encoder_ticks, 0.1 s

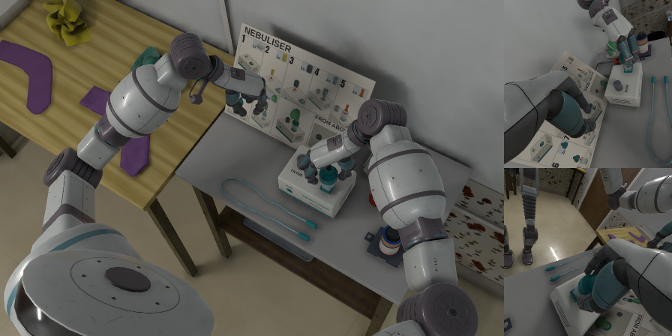R joints 95 12 -76 74 106 -87 -78, 668 149 945, 0 -1 -100, -74 67 0, 50, tips 21 22 153, 30 93 155, 6 93 155. L joints 40 51 4 112 70 -87 -14, 636 410 1008, 0 -1 -100, -82 57 0, 5, tips 21 -40 153, 24 -76 155, 9 -54 93. Torso joints 479. Base. Camera 170 -289 2220, 26 41 -88, 74 -66 -9
3131,2180,1179,2889,3259,1058,1160,50,21,22,153,30,93,155,6,93,155,2499,2626,2088,3328,2839,1062,1887,5,21,-40,153,24,-76,155,9,-54,93,479,0,0,2048

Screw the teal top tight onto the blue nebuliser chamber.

3130,2180,1179,2888,3260,1058,1160,42,21,26,153,30,87,155,6,88,155,2500,2626,2088,3327,2839,1062,1886,5,21,-40,153,23,-76,155,9,-54,93,479,0,0,2048
